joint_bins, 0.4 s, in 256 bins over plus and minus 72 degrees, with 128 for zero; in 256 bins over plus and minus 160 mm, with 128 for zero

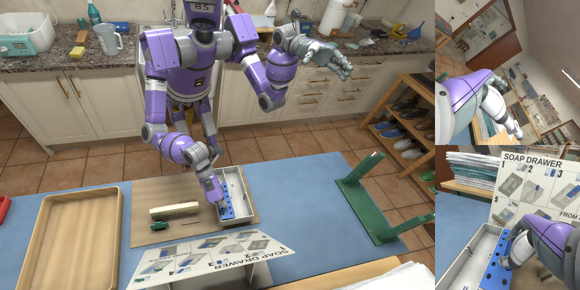R joints 55 21 -17 97 25 -77 45, 605 -152 91, 9 41 -91, 96 -28 -4, 25, tips 15 19 124, 15 72 125, 6 45 62, -10 43 56. L joints 85 4 -5 127 3 -95 99, 563 140 565, 78 -63 3, -63 -78 2, 96, tips 15 12 123, 21 -106 124, 4 -106 125, -13 -107 122. Torso joints 432. Base. Camera 897 -399 863, -54 35 -77, 46 88 7

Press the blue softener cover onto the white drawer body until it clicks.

126 127 129 126 128 133 127 25 128 128 128 128 128 128 128 128 128 128 128 128 128 128 128 128 128 128 128 255 128 128 128 128 128 128 128 128 128 128 128 128 128 128 128 128
